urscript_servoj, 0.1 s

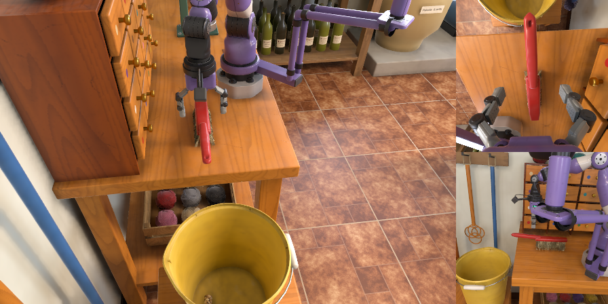R joints -21 16 99 -1 64 -24, 302 118 928, 0 0 -100, 71 -70 0, 82. Camera 774 568 1426, -56 -45 -69, -62 79 -1
servoj([-0.3690, 0.2845, 1.7363, -0.0091, 1.1177, -0.4131])
rq_move(0)

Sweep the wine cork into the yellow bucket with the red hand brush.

servoj([-0.3703, 0.2653, 1.6744, -0.0091, 1.2042, -0.4120])
